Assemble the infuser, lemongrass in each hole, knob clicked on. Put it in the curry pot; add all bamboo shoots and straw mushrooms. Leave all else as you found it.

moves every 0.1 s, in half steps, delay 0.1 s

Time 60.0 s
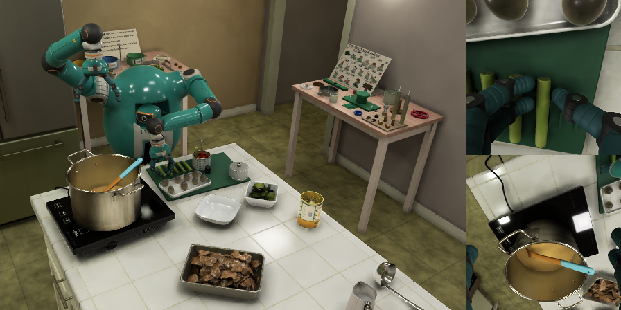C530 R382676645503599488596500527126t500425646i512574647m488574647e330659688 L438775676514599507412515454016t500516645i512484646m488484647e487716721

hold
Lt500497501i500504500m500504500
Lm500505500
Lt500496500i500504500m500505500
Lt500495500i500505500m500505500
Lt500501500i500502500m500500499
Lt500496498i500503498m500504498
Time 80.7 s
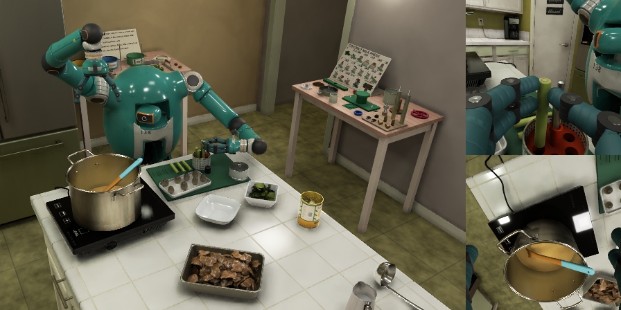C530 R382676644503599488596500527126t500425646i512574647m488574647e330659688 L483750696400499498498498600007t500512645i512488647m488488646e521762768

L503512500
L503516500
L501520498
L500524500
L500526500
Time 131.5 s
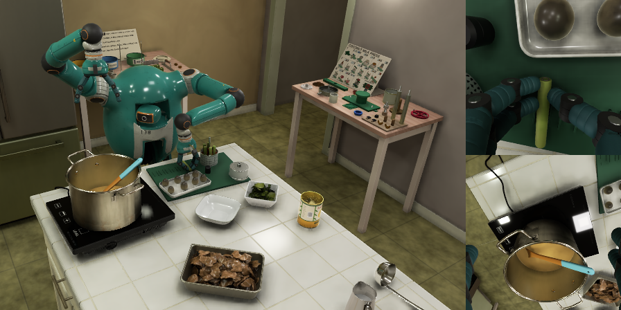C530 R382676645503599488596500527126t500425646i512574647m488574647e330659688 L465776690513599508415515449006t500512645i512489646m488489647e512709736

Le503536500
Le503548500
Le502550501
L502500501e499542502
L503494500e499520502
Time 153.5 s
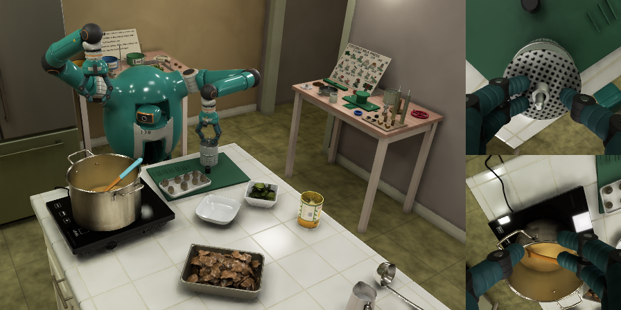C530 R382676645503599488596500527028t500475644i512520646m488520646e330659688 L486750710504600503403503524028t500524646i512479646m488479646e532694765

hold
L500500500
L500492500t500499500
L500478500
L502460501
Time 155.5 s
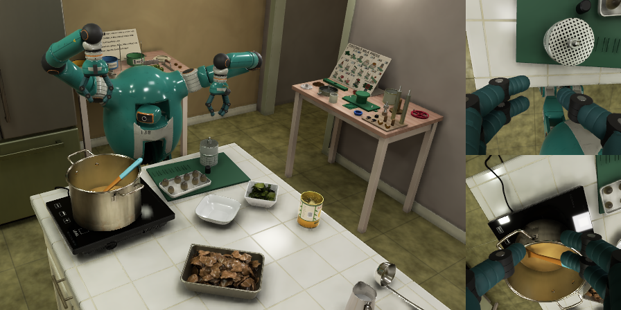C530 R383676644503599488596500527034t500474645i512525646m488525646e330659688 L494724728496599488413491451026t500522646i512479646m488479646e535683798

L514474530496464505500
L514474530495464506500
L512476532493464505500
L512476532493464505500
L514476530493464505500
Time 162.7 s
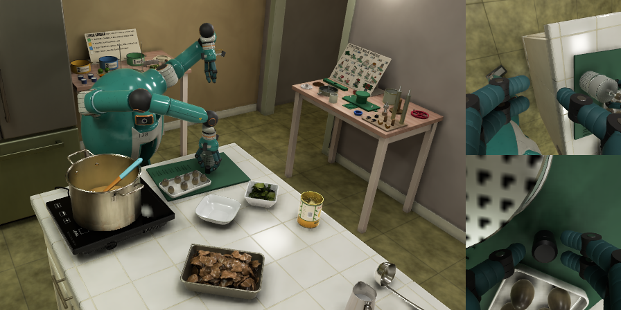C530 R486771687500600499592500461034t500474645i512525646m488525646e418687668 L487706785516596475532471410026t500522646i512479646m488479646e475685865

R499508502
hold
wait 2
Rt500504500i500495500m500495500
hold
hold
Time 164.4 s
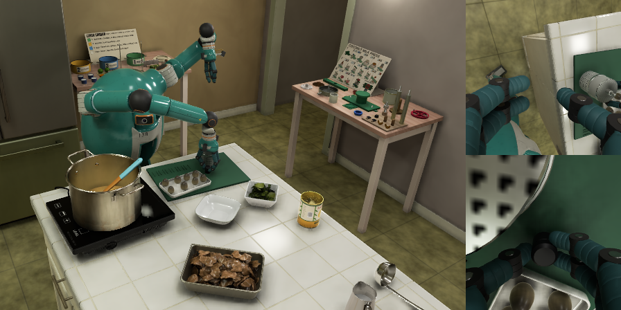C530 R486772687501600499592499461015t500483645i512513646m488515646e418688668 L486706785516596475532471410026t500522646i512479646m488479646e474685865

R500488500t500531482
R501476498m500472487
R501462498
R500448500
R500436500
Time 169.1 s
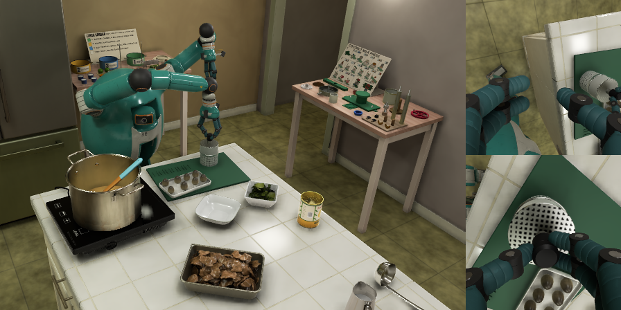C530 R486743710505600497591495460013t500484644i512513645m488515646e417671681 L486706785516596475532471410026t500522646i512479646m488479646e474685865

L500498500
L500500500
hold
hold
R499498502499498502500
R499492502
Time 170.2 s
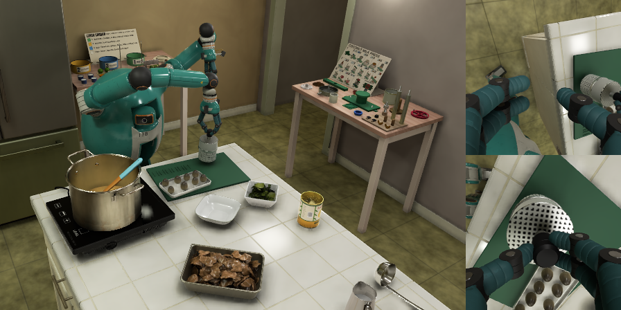C530 R486738710503600497592496461013t500484643i512513646m488516646e417669682 L486706785516595475532471410026t500522646i512479646m488479646e474685865

hold
R500496500
Rt500540472i500465479m500463478
hold
hold
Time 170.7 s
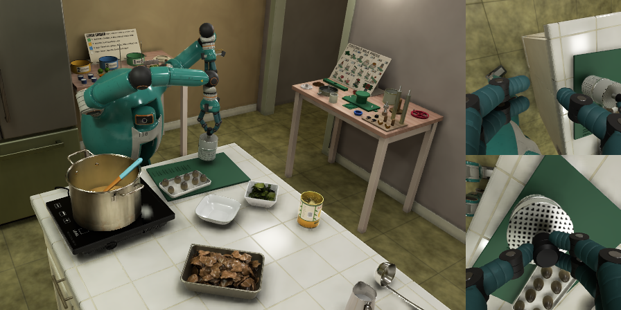C530 R486736710502600496592496462013t500484643i512513646m488516646e417669683 L487706785516596475532471410026t500522646i512479646m488479646e474685865

R498486499 L500500500499494502500t500504500i500497500m500497500
R497470495e490486502 L500500500497488503500t500512500i500488500m500488500
R488450480e477476493 L500500500498480506500t500520500i500480500m500480500
R477438462498500499500e464472477 L500502500496472507500t500525500i500475500m500475500
R464438443500500497500e450468463 L500502500495466509500t500527500i500472500m500473500
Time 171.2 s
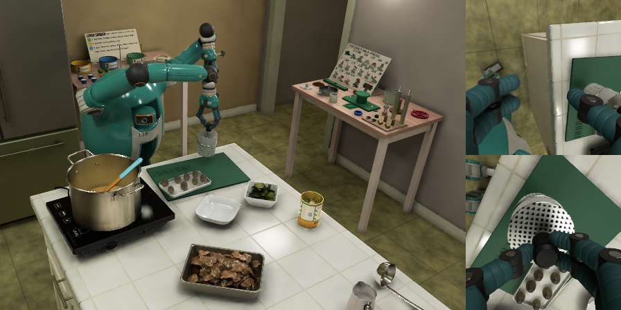C530 R485730708503600496592496462013t500484643i512513646m488516646e414666682 L487706785516596475541471414046t500532646i512469647m488469647e474685865

R456442428500500497500e441468455 L498500499494464510500t500528500i500472500m500472500
R453442423497500497500e435474453 L498498499494466510500t500526499i500476500m500476500
R451446422497500497500e437480454 L500500500495466509500t500517499i500482499m500481499
R453444423e437480462 L502500501494464508500t500509499m500490499
R451446422498500499500e440486465 L500502500495464509500
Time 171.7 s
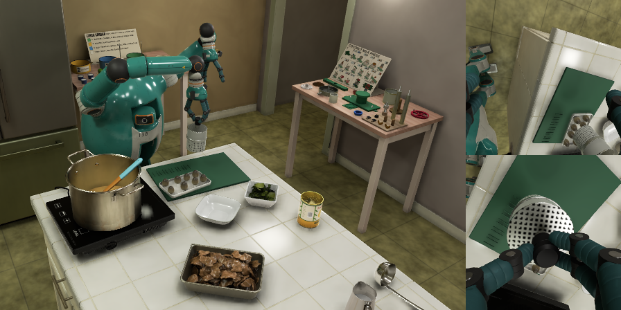C530 R473714689507600495592492462013t500484643i512513646m488516646e398658670 L487706784515596475569471434125t500572646i512430647m488430647e474685865

R453442423497500497500e439488469 L500500500495466509500
R453444423497500497500e442492472 L500500500494466510500
R453444423497500497500e450494476 L500500500494464510500
R453446423497500497500e452494480 L500502500495464509500
R453444423 L500500500494466508500
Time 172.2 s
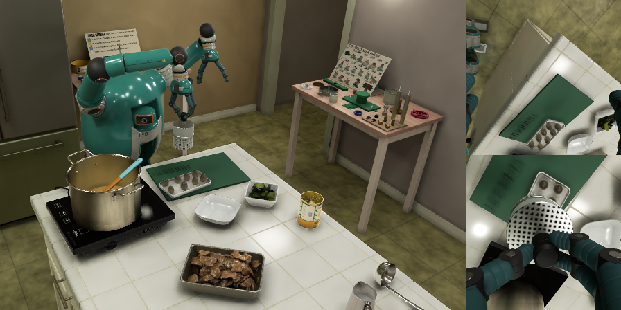C530 R458698665509599493592488462013t500484643i512513646m488516646e382656661 L487706784515596475591477467126t500575645i512426646m488426646e474685865

R453442423497500497500 L500498500494466508500
R453446423497500497500 L502500501495466509500
R453446423497500497500 L502500501494466510500
R450450426497500497500e471498494 L500500500494464510500
R445454429e466498497 L500500500495464509500
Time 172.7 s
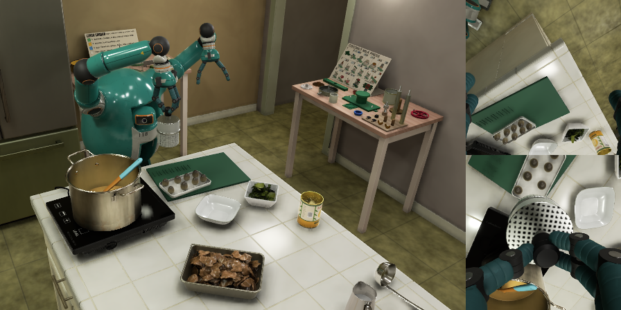C530 R445683643513599491591485463013t500484643i512513646m488516646e371656657 L487706784516595475599484500126t500575645i512426646m488426646e474685866

R433468437497500500500e458502491 L500500500495466509500
R422484444496502502500e442506488 L499502502494466510500
R415498446 L500502500494464510500
R409498449496500502500 L500500500494464508500
R408500451 L500498500494466508500
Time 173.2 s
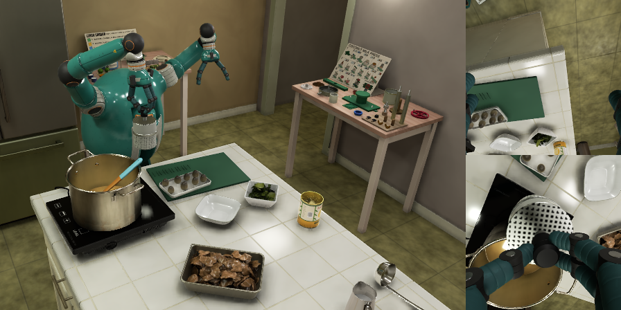C530 R424678626512599488591484462013t500484643i512513646m488516646e358657653 L487706784516595475594493534126t500575645i512426646m488426646e474685865

R407502452496500505500 L499500502495470509500
R407502452e440520493 L500500500496478507500
R410500452497500503500e444518497 L502500501497486503500
R413500454497500503500e450522497 L500500500499492502500
R419500457496500505500e457518501
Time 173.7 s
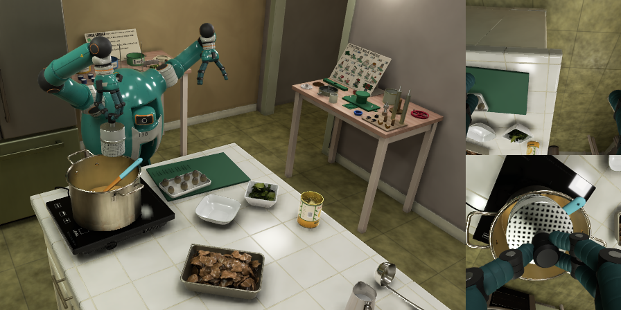C530 R399679613510598486592485463013t500484643i512513646m488516646e340663650 L487706784516595475584500554126t500575645i512426646m488426646e474685866

R439498467e468506507 L500500500
R463500479e483502504
R485498493e492500503
R497498500
hold
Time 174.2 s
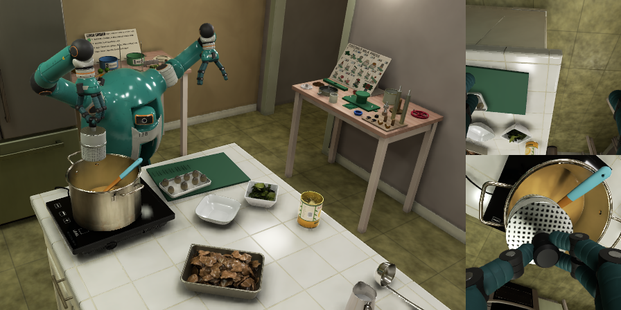C530 R387679606509598484592486463013t500484643i512513646m488516646e333666650 L487706784516595475584500555126t500575645i512426646m488426646e474685865

hold
hold
hold
hold
hold
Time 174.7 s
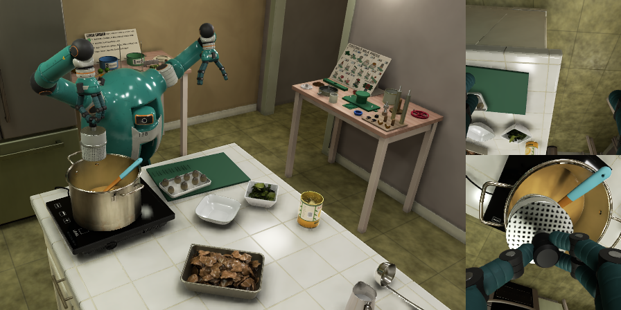C530 R387679606509598484592486463013t500484643i512513646m488516646e333666650 L487706784516595475584500554126t500575645i512426646m488426646e474685865

hold
hold
hold
hold
R500498500499496502500
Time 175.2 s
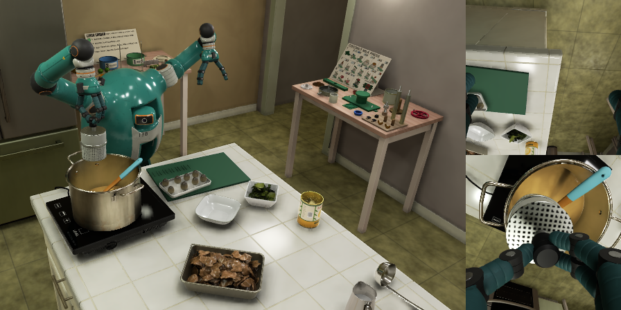C530 R387679606509598484592486463013t500484643i512513646m488516646e333666650 L487706784516595475584500554126t500575645i512426646m488426646e474685865

R502500501499490502500
R502502504499480502500
R503504505497470503500
R503504505498466506500
R503504505498466506500t500539473m500462477
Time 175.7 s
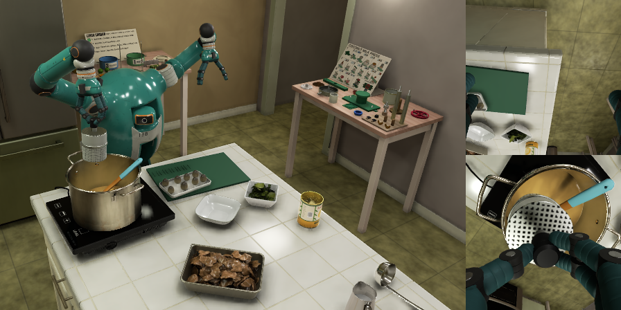C530 R387680607509598484597488481013t500484643i512513646m488516646e332667650 L487706784516595475584500554126t500575645i512426646m488426646e474685865

R503506505499466504500
R503510505499466504500
R505520504500474503500
R504530501502484501500
R501540498503492503500
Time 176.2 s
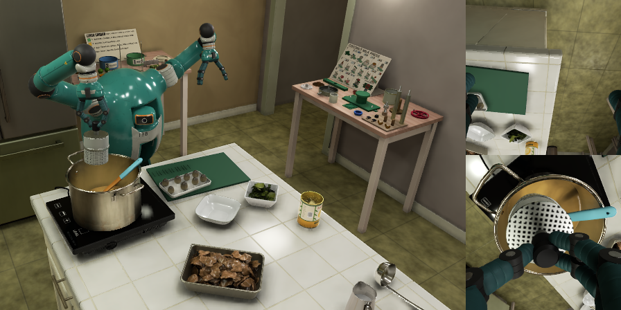C530 R388685608509599486599492509013t500484643i512513646m488516646e331669649 L487706784516595475584500554126t500575645i512426646m488426646e474685865

R500548497504498501500
R500552497504500501500
R501552496504500501500e487514497
R501552496506500502500e488514498
R501552496506500502500e488516498
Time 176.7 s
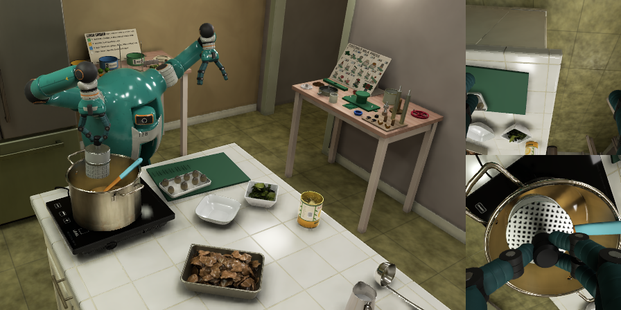C530 R389699607508599491599493511013t500484643i512513646m488516646e327674647 L487706784516595475584500555126t500575645i512426646m488426646e474685865

R501554496506500502500e493514496
R501550496504500501500
R501552496506500502500
R501552496507500501500
R501550496507500501500
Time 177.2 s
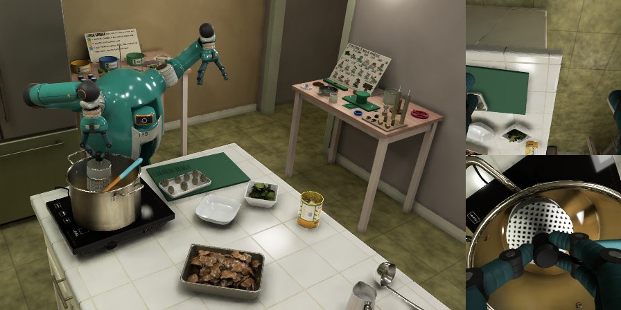C530 R389713606506600496599495511013t500484643i512513646m488516646e326678646 L487706784516595475584500554126t500575645i512426646m488426646e474685865

R501546496504500501500
R501540498502500501500
R500530500
R500520500
R500512500
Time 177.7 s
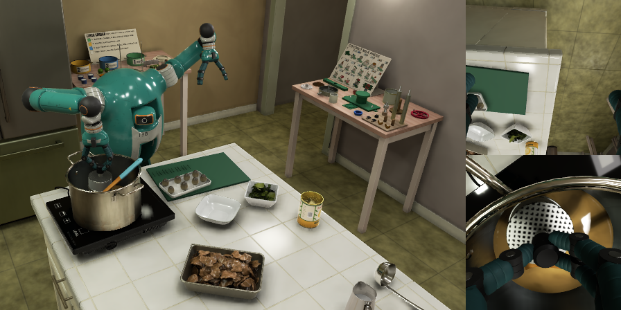C530 R389725605505600499599495510013t500484643i512513646m488516646e325681645 L487706784516595475584500554126t500575645i512426646m488426646e474685865

hold
hold
hold
hold
R500502500
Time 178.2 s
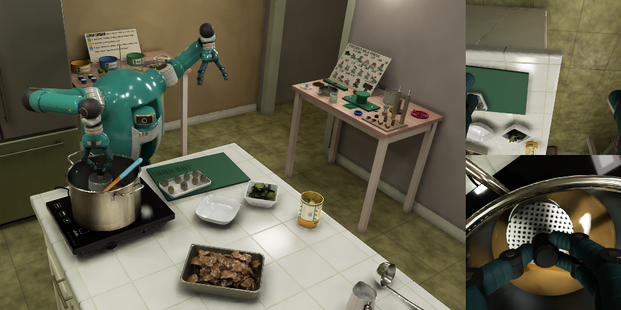C530 R389727605505600499599495510013t500484643i512513646m488516646e324681645 L487706784516595475584500554126t500575645i512426646m488426646e474685865

R500506500
R499510502
R500498500
hold
hold
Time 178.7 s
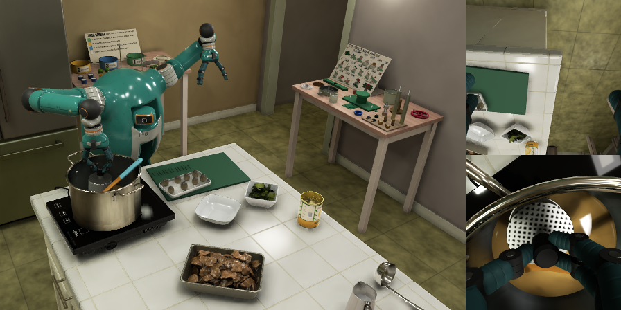C530 R389728605505600499599495510013t500484643i512513646m488516646e324682645 L487706784516595475584500554126t500575645i512426646m488426646e474685865

hold
hold
hold
hold
R500500500t500524488i500479490m500477490
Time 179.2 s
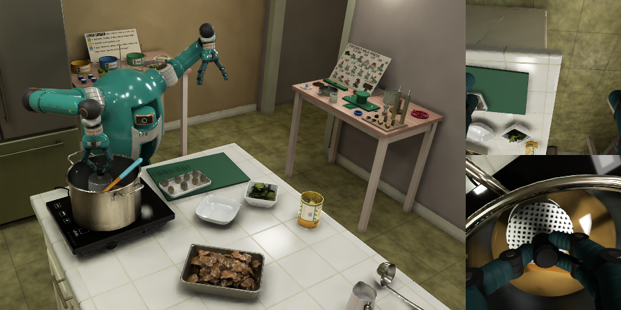C530 R389728605505600499599495510013t500484643i512513646m488516646e324682645 L487706784516595475584500554126t500575645i512426646m488426646e474685865

Rt500502499i500498499m500497499
Rt500499500i500501500m500501500
Rt500498500i500502500m500503500
R502500501t500498500i500503500m500503500
Rt500494500i500510500m500508500
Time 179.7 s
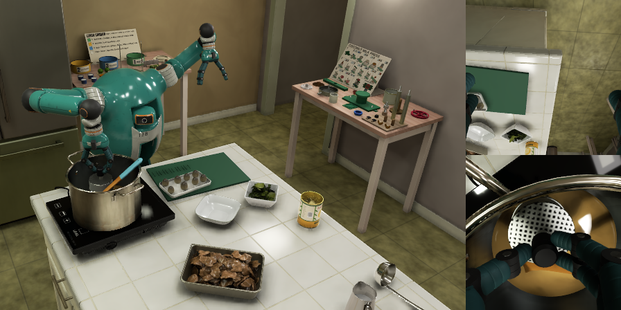C530 R389728605505600499599495510019t500480644i512516646m488518647e324682645 L487706784516595475584500554126t500575645i512426646m488426646e474685865

Rt500482501i500520500m500517500
Rt500474501i500525500m500523500
Rt500471501i500527500m500526500
Rt500472500i500527500m500527499
Rt500473500i500528500m500528499
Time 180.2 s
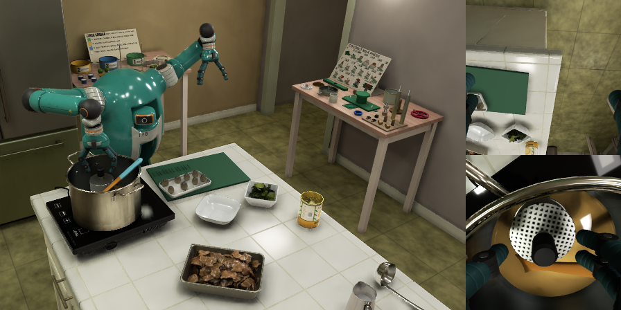C530 R389728605505600499599495510075t500452646i512544647m488544647e324682645 L487706784516595475584500554126t500575645i512426646m488426646e474685865

Rt500479500i500522500m500523500
Ri500517499m500517499
Rt500487498
R494502500t500487496
Rt500487495
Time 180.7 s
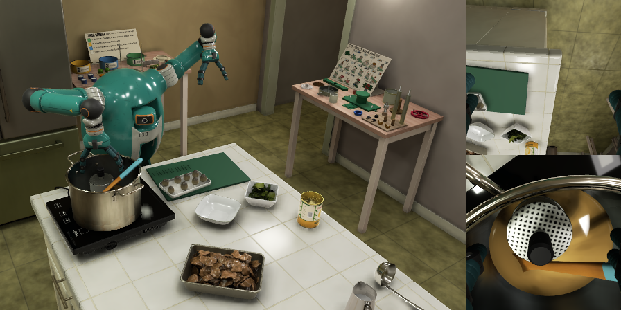C530 R390728605505600499599495511124t500432648i512573646m488573646e325681645 L487706784516595475584500555126t500575645i512426646m488426646e474685865

Rt500488494m500501500
hold
R494494500
R494482500
R496462502502502501500t500493497
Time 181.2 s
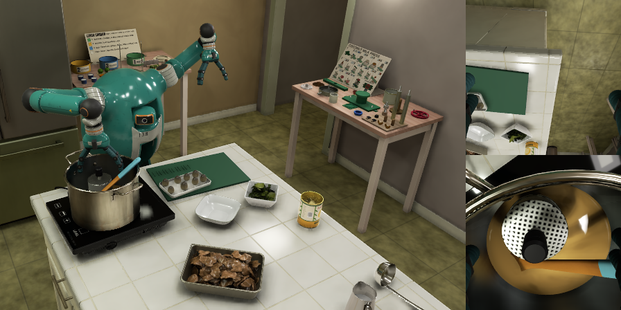C530 R390727605506600499599494511126t500427645i512574646m488574646e324681645 L487706784516595475584500554126t500575645i512426646m488426646e474685865

R496440502
R502428507t500494498
R514434517500508503500t500495498
R538450530500514503500t500500501
R562474545502520501500t500503502e537470503
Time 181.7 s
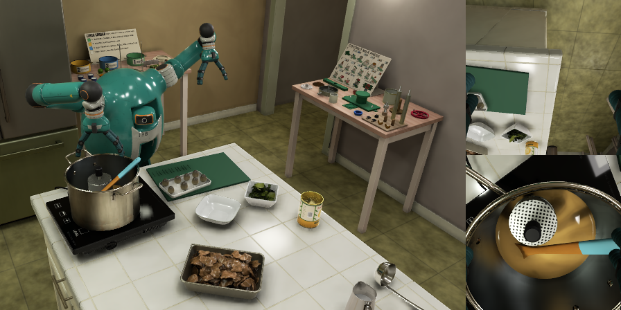C530 R392711607505600500600495507126t500421643i512574646m488574646e328677645 L487706784516595475584500554126t500575645i512426646m488426646e474685865

R577490558502526501500e540468505
R582498564502528501500
R582502564502528501500
R580504563500528500500t500501500
R574512558500526500500
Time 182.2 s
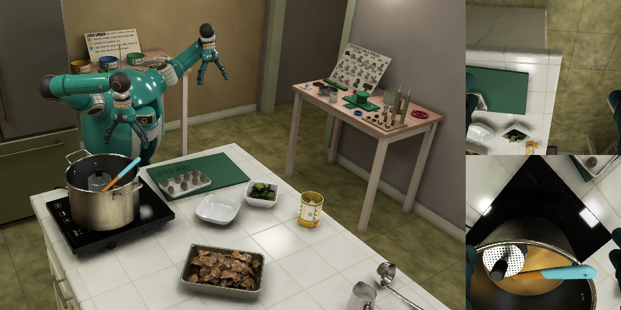C530 R413709623503600499598497482126t500424645i512574646m488574646e341669646 L487706784516595475584500554126t500575645i512426646m488426646e474685865

R565526550502524501500e549480507
R556540542502524501500e539486507
R548550536500522500500e533496502
R542556534500520500500e537502497
R542554534501520498500e537500500
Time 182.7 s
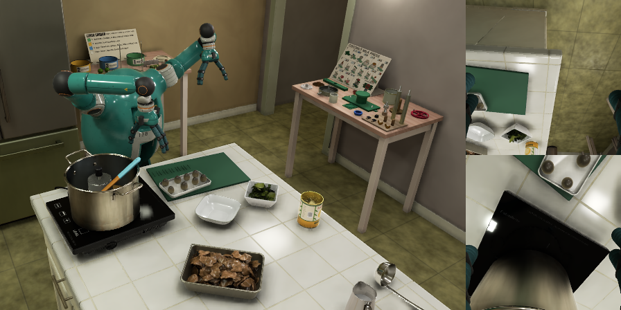C530 R430719636502600499592498461126t500425645i512574646m488574646e354665647 L487706784516595475584500554126t500575645i512426646m488426646e474685865

R545554533501522498500
R544556535502522501500
R542556534502520501500
R544556532500520500500
R544554532500520500500
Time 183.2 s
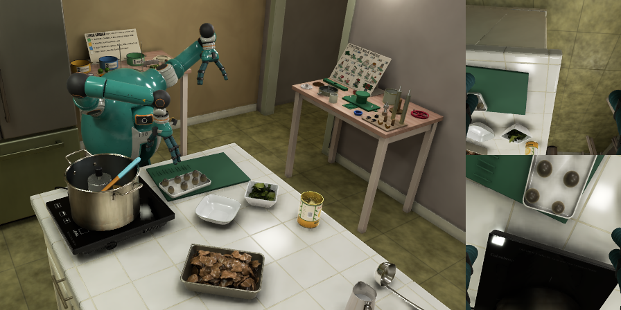C530 R442735646501600500582499443126t500425645i512574646m488574646e366666648 L487706784516595475584500554126t500575645i512426646m488426646e474685865

R544554535500520500500e552506510
R544554535501522498500e553508511
R542556534501522498500e555512513
R544556532500520500500e558514515
R542552531500518500500
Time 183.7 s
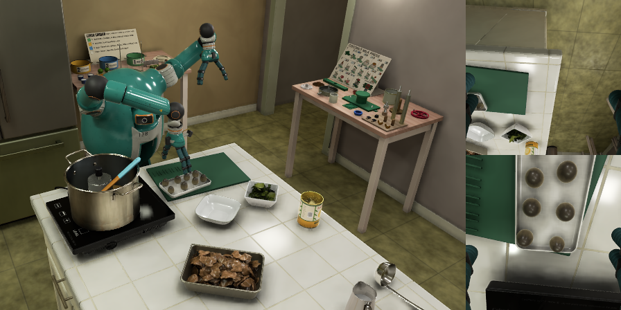C530 R454750655501600500569500427126t500425645i512574646m488574646e381669650 L487706784516595475584500555126t500575645i512426646m488426646e474685865

R535546527502516501500
R526528519500512500500
R514516512500508500500
R505508504
hold
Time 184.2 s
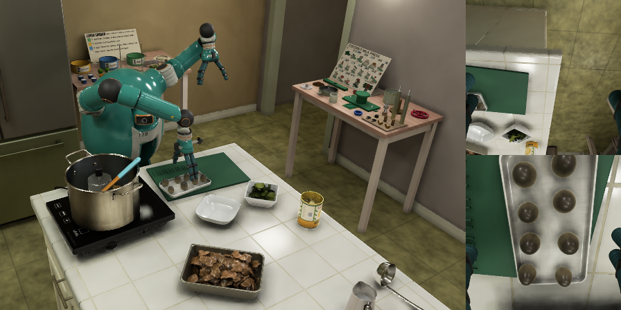C530 R462759661500600500560501420126t500425645i512574646m488574646e393673654 L487706784516595475584500554126t500575645i512426646m488426646e474685865

hold
R501508498
R504518495
R506530492498500499500
R506536492
R505540494
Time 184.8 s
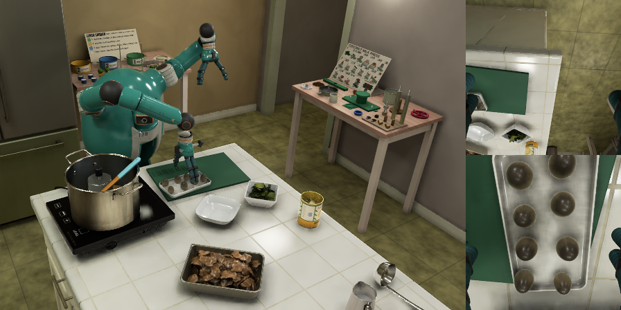C530 R462762660500600500560500420126t500425645i512574646m488574646e394675653 L487706784516595475584500554126t500575645i512426646m488426646e474685865

R504538495e513514500
R501532498
R500524500
R500518500
R500514500
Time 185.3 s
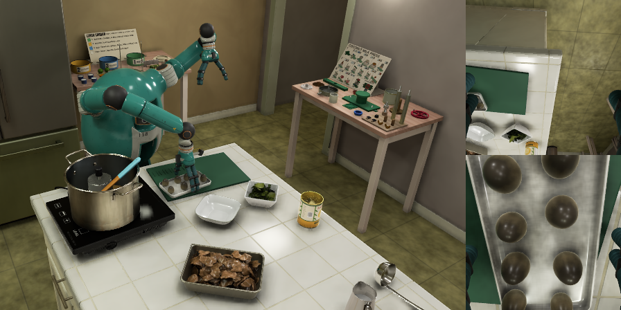C530 R463772659500600500560500420126t500425645i512574646m488574646e397679653 L487706784516595475584500554126t500575645i512426646m488426646e474685865

hold
hold
hold
Rt500506500i500494500m500494500
hold
Rt500505500i500495500m500495500
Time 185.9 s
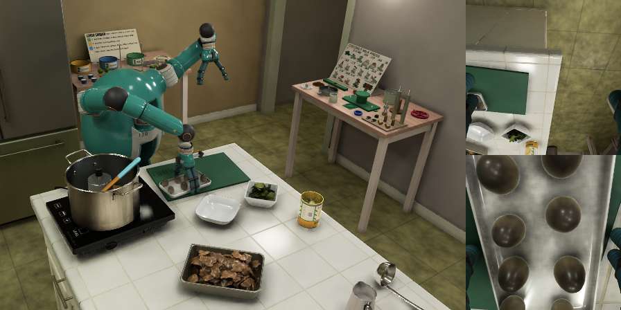C530 R463774659500600500560500420125t500428646i512570647m488571647e398680652 L487706784516595475584500554126t500575645i512426646m488426646e474685865

Rt500504500i500495500m500495500
Ri500495500m500495500
Rt500503500i500495500m500495500
Rt500503500i500495500m500495500
Rt500499500i500499500m500499500
R499500502t500508503i500493502m500493502
Rt500518503i500486502m500487502
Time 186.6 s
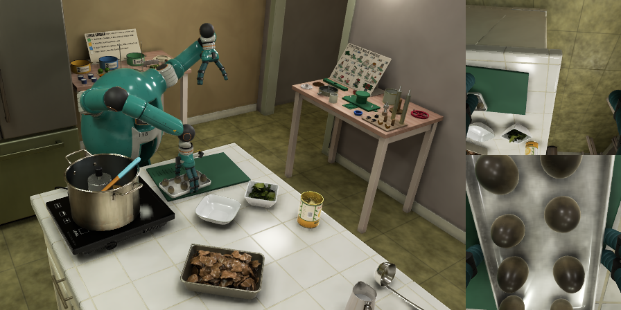C530 R463774659500600500560500420112t500434645i512563646m488563646e398680652 L487706784516595475584500554126t500575645i512426646m488426646e474685865

Rt500525503i500481502m500481502
Ri500481502
Rt500524502i500479502m500480502
hold
hold
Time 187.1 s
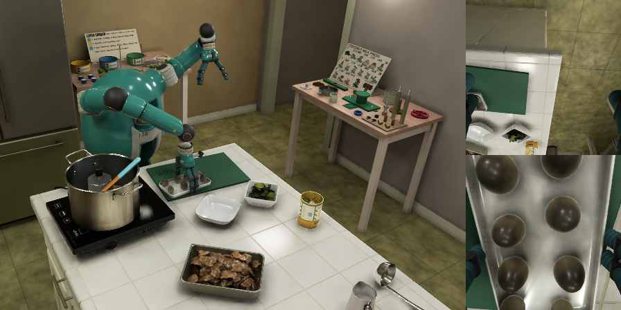C530 R463774659500600500560500420109t500436646i512562647m488562647e398680652 L487706784516595475584500554126t500575645i512426646m488426646e474685865

hold
R500500500
R500496500
R500490500
R500480500
R500464497
R497452492
R492436485
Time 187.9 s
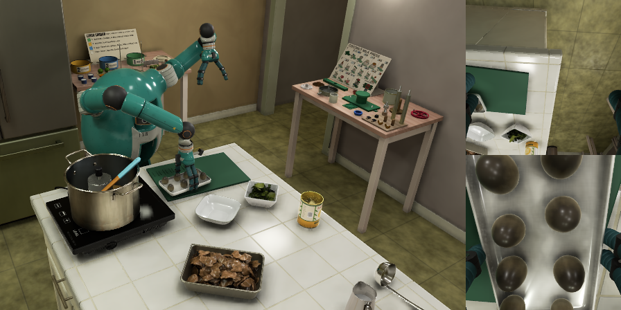C530 R463770659500600500560500420109t500436646i512562647m488562647e396678652 L487706784516595475584500554126t500575645i512426646m488426646e474685865

R488426477e470468501
R483420470500502500500e467466501
R479416466e464470499
R479414463502502501500e464474499
R480410462500502500500e467474501
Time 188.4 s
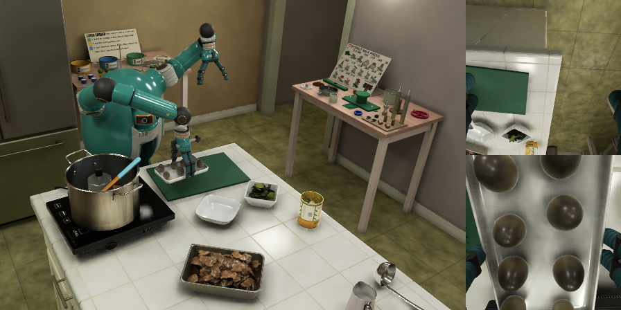C530 R459751652500600500559500419109t500436646i512562647m488562647e387670652 L487706784516595475584500554126t500575645i512426646m488426646e474685865

R479414463499502502500e472478502
R480414465499504502500e478480505
R481410463e481480507
R479412463500502500500e486482507
R479416463e488484508
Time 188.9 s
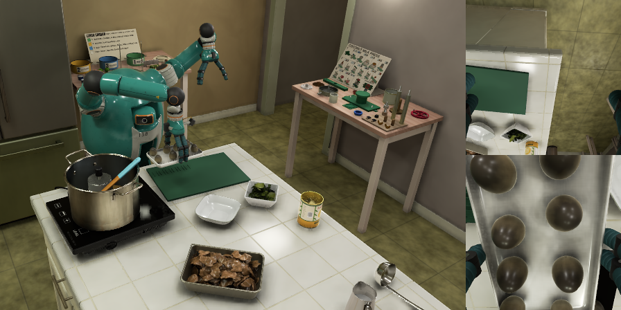C530 R453726641500600500557500418109t500436646i512562647m488562647e380664653 L487706784516595475584500555126t500575645i512426646m488426646e474685865

R480416462500502500500e495486509
R477424459500504500500e498488509
R474440454e499494504
R470460446499502502500e498502499
R465484436499502502500e496512489
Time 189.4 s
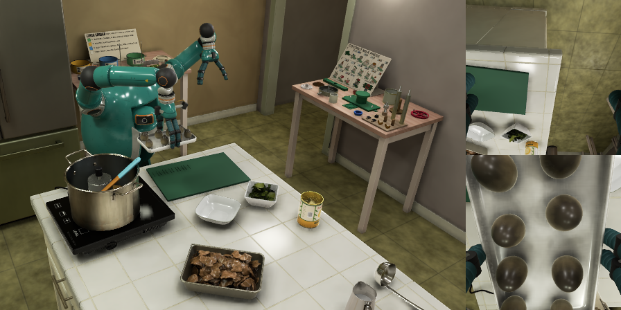C530 R447705630501600500555500416109t500436646i512562647m488562647e377661654 L487706784516595475584500554126t500575645i512426646m488426646e474685865

R460494429500504500500e489512488
R457500427e490516487
R458510430499502502500e495520485
R459508428e499520486
R462510434499502502500e508522488
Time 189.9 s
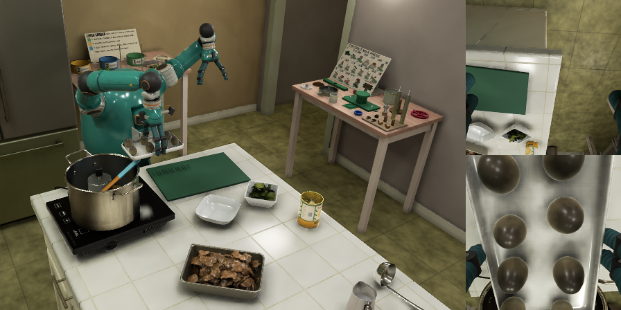C530 R437704613500600500553500415109t500436646i512562647m488562647e376665651 L487706784516595475584500555126t500575645i512426646m488426646e474685865

R467506443500504500500e511520491
R475504458e514516493
R485504471
R493498486
hold
